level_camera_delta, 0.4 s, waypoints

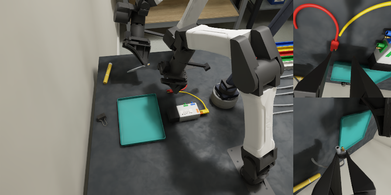R -30 598 646, -10 66 -74, 39 -66 -64, 16. L 88 655 558, -36 93 -7, 14 -2 -99, 42. Camera 700, -3 79 62, 100 4 0

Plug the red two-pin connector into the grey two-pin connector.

R500500500500500500490 L491520516504505507495
